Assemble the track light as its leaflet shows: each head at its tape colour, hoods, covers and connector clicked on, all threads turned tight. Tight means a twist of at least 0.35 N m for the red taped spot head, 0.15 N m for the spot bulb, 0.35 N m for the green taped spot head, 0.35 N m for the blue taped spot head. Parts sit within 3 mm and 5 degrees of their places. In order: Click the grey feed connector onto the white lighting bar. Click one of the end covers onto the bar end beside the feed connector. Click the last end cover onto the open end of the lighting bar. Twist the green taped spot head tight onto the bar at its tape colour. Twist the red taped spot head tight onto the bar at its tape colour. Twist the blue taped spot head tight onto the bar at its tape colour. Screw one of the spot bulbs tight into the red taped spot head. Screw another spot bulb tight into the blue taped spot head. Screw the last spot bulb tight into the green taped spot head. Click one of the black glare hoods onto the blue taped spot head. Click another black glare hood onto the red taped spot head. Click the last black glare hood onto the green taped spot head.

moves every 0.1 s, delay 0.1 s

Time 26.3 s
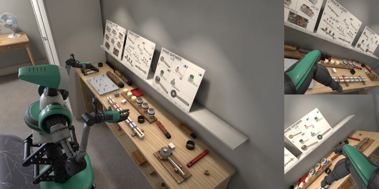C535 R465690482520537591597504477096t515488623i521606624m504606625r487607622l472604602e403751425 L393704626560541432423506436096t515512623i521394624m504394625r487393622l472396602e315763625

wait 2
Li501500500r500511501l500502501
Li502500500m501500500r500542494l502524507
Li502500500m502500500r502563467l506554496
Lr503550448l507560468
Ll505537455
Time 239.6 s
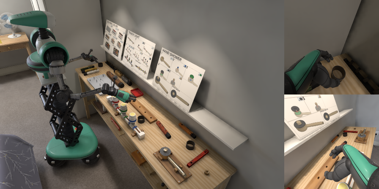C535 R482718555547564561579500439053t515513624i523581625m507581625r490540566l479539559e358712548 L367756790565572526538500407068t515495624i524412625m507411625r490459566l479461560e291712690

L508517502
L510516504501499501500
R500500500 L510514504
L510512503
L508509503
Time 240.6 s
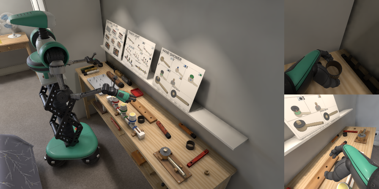C535 R482719555547564561579500439053t515513624i523581625m507581625r490540566l479539559e358712548 L375768792564572527538501408068t515495624i524412625m507411625r490459566l479461560e302710693

Lt500496500i500503500m500503500
Lt500490500i500509500m500508500
Lt500487500i500512500m500512500
Lt500488500i500512500m500512500
Lt500494500i499503500m500502500l500500499
Lt502475496i499509499m499508497r500500498l500500498
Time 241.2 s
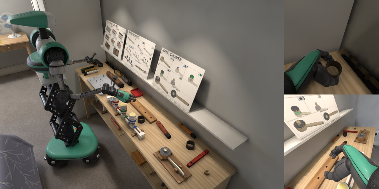C535 R482719555547564561579500439053t515513624i523581625m507581625r490540566l479539559e358712548 L375767792564572527538501408054t515489625i524420626m507420626r490459566l479461560e302710693

Lt503459489i498517497m499516495r500500497l501500497
Lt504456486i498521496m499520494
L500499498t504455485i498525495m499523493r500500497l501499497
L502492491500503500500t504456485r500500497
L506484481500507499500m500523493l500500498e479506494
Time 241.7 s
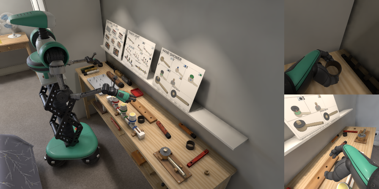C535 R482719555547564561579500439053t515513624i523581625m507581625r490540566l479539559e358712548 L375767791564572527538501407051t515485625i524419626m506419625r490459562l479460556e301711692

L511481469500511500500r500500497l500500498e474507492
L516482461500513500500e475506490
L520484456500515500500r500499497l500499498
L522485455500516500500
L522485455500516500500
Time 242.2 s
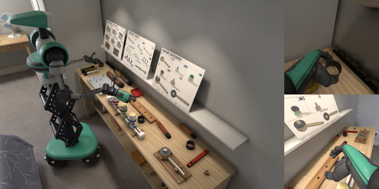C535 R482719555547564561579500439053t515513624i523581625m507581625r490540566l479539559e358712548 L383758772568572512517501401051t515485625i524419626m507419625r491459558l479459553e289714687

L521484455500515500500r499499499l500499498
L521485455499515500500e485499502
L521485455500516499500e487498505
L520485454500516499500e489498505
Re499498496 L519484454500516500500
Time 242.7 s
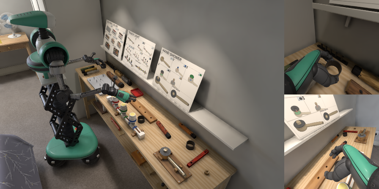C535 R482719555547564561579501439053t515513624i523581625m507581625r490540566l479539559e358712548 L394749746569572493489501401051t515485625i524420626m507419625r490458556l478458551e282713687

L517485453500515500500
L515485452500515500500
L513485452500516500500
L511485452500516500500
L509486452499515500500
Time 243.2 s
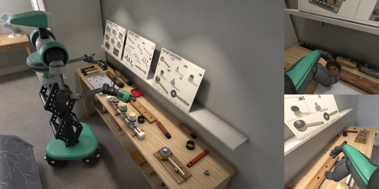C535 R482719555547564561579501439053t515513624i523581625m507581625r490540566l479539559e358712547 L402741720564572474462501408051t515485625i524419626m507419625r490458556l478458551e279713688

L507486452499515500500e497498508
L506486451500515500500e498497508
L505486450500515500500
L504486450500516500500
L503487450500516500500
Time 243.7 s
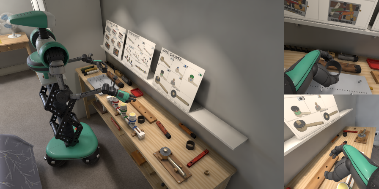C535 R482718555547564561579500439053t515513624i523581625m507581625r490540566l479539559e358712547 L405734692555572457438501422051t515485625i524420626m507419625r490458556l478458551e279712690

L502486450500515500500
L503486450499515499500
L503487450499515500500
L503486450500515500500
L503487452500515500500
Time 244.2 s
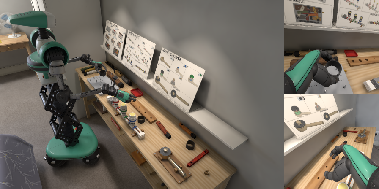C535 R482719555547564561579500439053t515513624i523581625m507581625r490540566l479539559e358712547 L406726664541572444418501442051t515485625i524420626m507419625r490458556l478458551e285712690

L503488454500514500500
L503490462500511500500e518500500
L502491470500509500500
L501495484
L500498495499502500500
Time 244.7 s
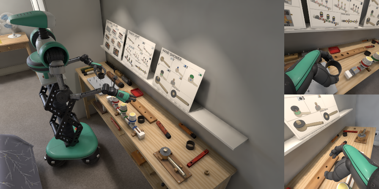C535 R482719555547564561579501439053t515513624i523581625m507581625r490540566l479539559e358712547 L407721643528572437408501461051t515485625i524420626m507419625r490458556l478458551e293713689

hold
hold
hold
hold
B500499500
Lt506456485r500499499 B500496500
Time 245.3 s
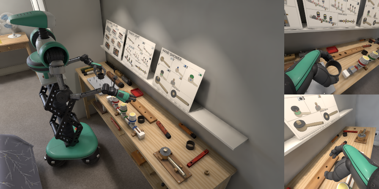C535 R482719555547564561579500439053t515513624i523581625m507581625r490540566l479539559e358712547 L407721643527572436408501462051t515485625i524420626m507419625r490458556l478458551e293712689

B500491500
B500486500
B500482500
B500478499
B500473499
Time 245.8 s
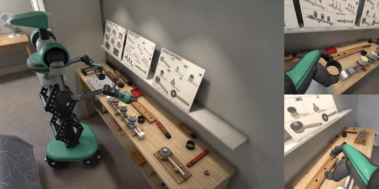C535 R486719549547564561579500439053t515513624i523581625m507581625r490540566l479539559e362712540 L410721637527572436408501462051t517485625i524419626m507419625r490457556l478458551e298712683

B500469500
B499465500
Lt503456485i497525494m499522494 B499462499
B500458499
B500455500
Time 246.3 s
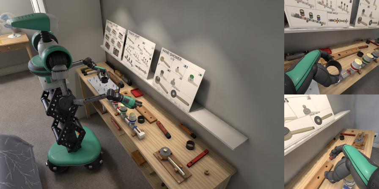C535 R495718533547564560579500438053t515513624i523581625m507581625r490540566l479539559e372712523 L420721621527572436408501462051t516486625i524420626m506419625r490457556l478458551e308712666

B500453500
B500451499
B499448499
B499446499
B500446499
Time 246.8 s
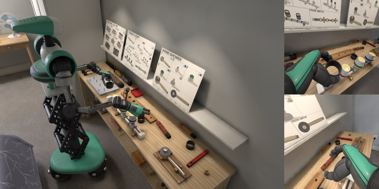C535 R510719510547565560579500438053t515513624i523581625m507581625r490540566l479539559e387712500 L434721598527572436408501462051t516486625i523420625m506419625r490457556l478458551e323712643

B500445499
B499444500
B500445500
B500446499
Lt502456485m500522494 B499446499
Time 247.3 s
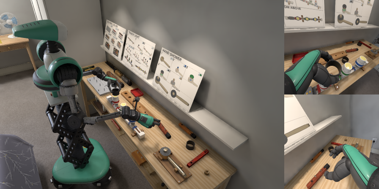C535 R525719484547564560579501438053t515513624i523581625m507581625r490540566l479539559e402712475 L451721573527572436407501462051t516486625i523420625m506419625r490457556l478458551e339712618

B499447499
B500449499
B500451499
B500453500
B500456500
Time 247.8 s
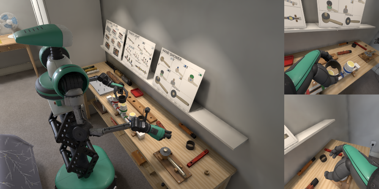C535 R540719460547564560578501438053t515513624i523581625m507581625r490540566l479539559e417712451 L465721549527572436407501463051t513486624i524420625m506419625r490457556l478458551e354712595

B499459499
B499462499
B500466500
Lt506456485 B500470500
B500474499
